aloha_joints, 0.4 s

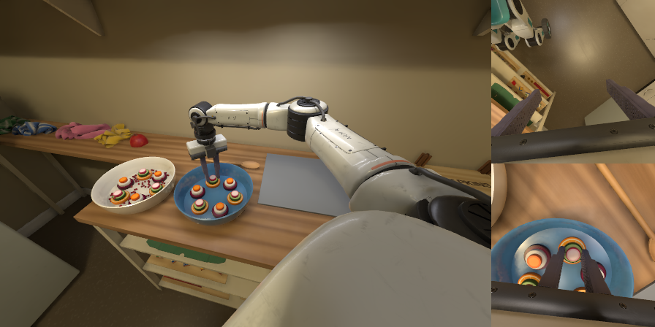R joints 91 38 -97 66 -87 84 43, 580 -295 893, 1 0 -100, -25 -97 0, 32. L joints 13 136 4 92 137 -105 4, 304 447 1235, 0 0 -100, 0 100 0, 128. Torso joints 355. Base. Head -43 38. Camera 133 -59 1337, 58 -54 -61, -68 -73 0
[0.233, 2.373, 0.073, 1.602, 2.393, -1.830, 0.078, 1.00, 1.583, 0.666, -1.690, 1.159, -1.522, 1.468, 0.742, 0.25, 0.355, 0.000, 0.000, 0.000, -0.752, 0.660]

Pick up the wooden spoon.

[0.234, 2.374, 0.073, 1.603, 2.394, -1.830, 0.079, 1.00, 1.660, 0.705, -1.665, 1.218, -1.500, 1.557, 0.770, 0.30, 0.355, 0.000, 0.000, 0.000, -0.750, 0.660]
